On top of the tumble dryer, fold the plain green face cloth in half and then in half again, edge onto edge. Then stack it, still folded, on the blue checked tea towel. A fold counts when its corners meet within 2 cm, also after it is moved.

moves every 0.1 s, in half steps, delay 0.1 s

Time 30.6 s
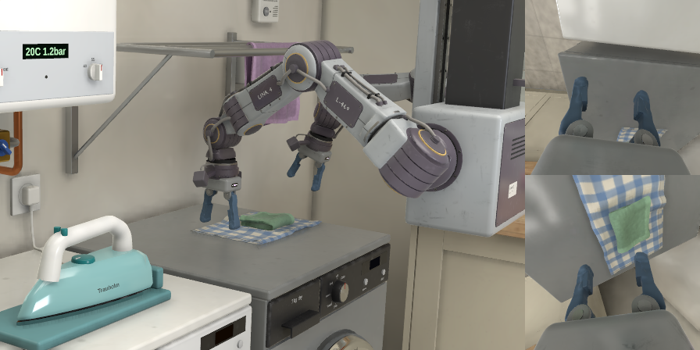C510 R528603784472594519422466552059e597537756 L481607683500600500425500566066e521522641

done
